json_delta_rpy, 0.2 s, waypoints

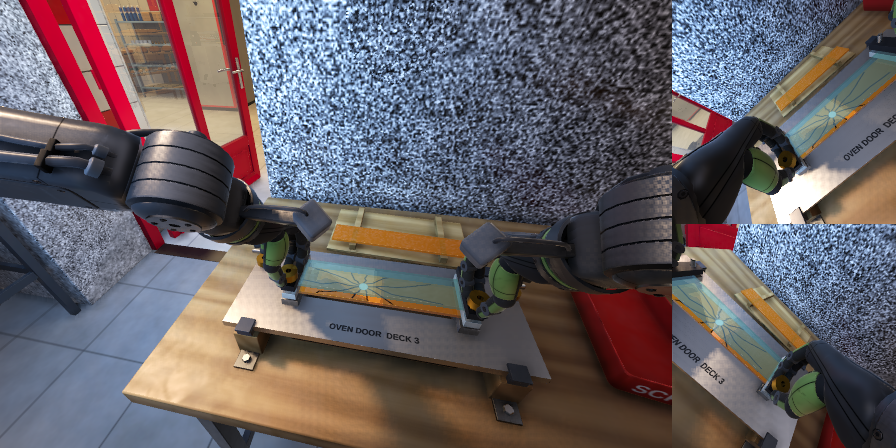R 373 -129 131, 0 0 -100, 99 17 0, 17, tips 16 30 124, 24 62 126, 6 63 125, -10 41 58, -21 41 53. L 373 140 130, -2 -1 -100, -99 14 1, 17, tips 12 -30 124, 25 -63 125, 5 -63 125, -10 -40 59, -21 -41 53. Base. Camera 107 18 430, 79 15 -59, 18 -98 0

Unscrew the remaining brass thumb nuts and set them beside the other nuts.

{"right": {"position": {"x": 1.4, "y": -2.5, "z": 1.1}, "rotation": {"roll": 0.0, "pitch": 0.1, "yaw": 22.5}, "grip": 0.02, "thumb": {"thumb_x": 0.0, "thumb_y": 31.0, "thumb_z": -13.0}, "index": {"index_x": -3.2, "index_y": -17.1, "index_z": -7.1}, "middle": {"middle_x": -1.0, "middle_y": -15.0, "middle_z": -7.0}, "ring": {"ring_x": -1.0, "ring_y": 1.0, "ring_z": -2.0}, "little": {"little_x": 0.1, "little_y": 0.5, "little_z": -1.4}}, "left": {"position": {"x": 0.2, "y": -1.7, "z": 1.0}, "rotation": {"roll": 0.5, "pitch": 0.0, "yaw": 22.5}, "grip": 0.03, "thumb": {"thumb_x": 7.4, "thumb_y": -32.2, "thumb_z": -15.0}, "index": {"index_x": -3.6, "index_y": 17.9, "index_z": -7.0}, "middle": {"middle_x": -0.3, "middle_y": 15.9, "middle_z": -7.2}, "ring": {"ring_x": -0.1, "ring_y": -0.7, "ring_z": -1.7}, "little": {"little_x": -0.2, "little_y": -0.2, "little_z": -0.9}}, "base": {"forward": 0.0, "left": -0.1, "turn_left": 0.0}}
